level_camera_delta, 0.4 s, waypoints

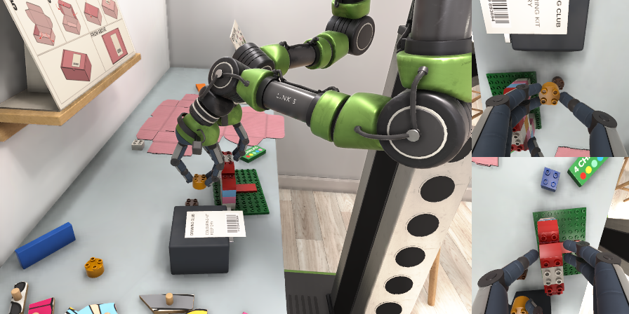R -13 434 760, 5 100 3, 99 -6 12, 37, tips 0 -27 144, 12 28 146, -12 28 146. L -68 430 645, 0 100 0, -100 0 2, 25, tips 0 21 145, 12 -22 146, -12 -19 146. Base. Camera 1281, 2 50 86, 100 -3 0

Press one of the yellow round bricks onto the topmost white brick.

R473452519496524514506t500495501i500502500m500502500 L500500500500500500485t500496499i500505499m500502500 B500500500
